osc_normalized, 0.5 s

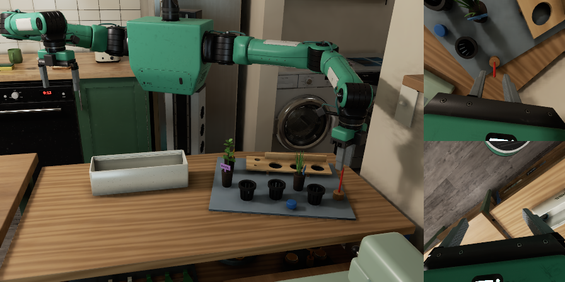R 525 -225 271, 0 0 -100, 0 100 0, 110. L 550 726 127, 1 0 -100, -83 56 0, 34. Base. Camera 1609 607 643, -88 -24 -41, -27 96 2

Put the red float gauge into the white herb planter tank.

[0.000, 0.000, 0.000, 0.000, 0.000, 0.000, -1.00, 0.005, 0.002, -0.172, -0.003, 0.005, 0.008, 0.38, 0.000, 0.000, 0.000]
